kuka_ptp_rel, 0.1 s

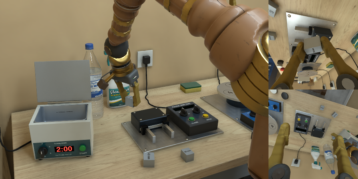R joints 150 -9 45 75 -16 -78 47, 429 45 1360, 0 0 -100, 0 100 0, 100. L joints 122 15 6 80 8 -34 -79, 576 250 1075, 15 -28 -95, 88 47 0, 34. Torso joints 576. Camera -228 579 1483, 85 -36 -39, -39 -92 0

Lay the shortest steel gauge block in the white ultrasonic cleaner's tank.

L: PTP_REL {A1 0.32, A2 1.03, A3 -1.49, A4 -1.16, A5 0.61, A6 -0.49, A7 2.25}
L: GRIP(22.9)
